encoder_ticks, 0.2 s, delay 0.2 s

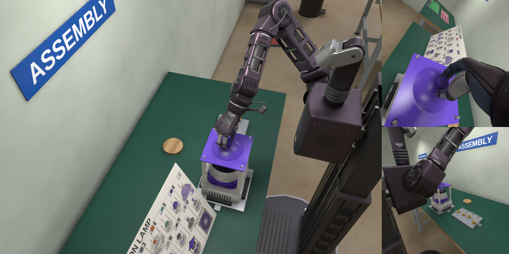R joints 140 9 -119 122 99 -23 45, 345 127 274, 0 -1 -100, 40 92 -1, 30, tips 12 17 104, 20 60 106, 5 59 106, -9 36 47, -18 35 43. Torso joints 648. Base. Camera 217 812 1124, 24 -62 -74, -95 -32 -3
3636,2156,696,3433,3180,1781,2558,30,12,17,104,20,60,106,5,59,106,-9,36,47,-18,35,43,648,0,0,2048

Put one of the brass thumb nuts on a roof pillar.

3636,2155,695,3433,3179,1782,2558,42,12,12,104,20,67,106,5,67,106,-9,35,53,-18,33,47,648,0,0,2048
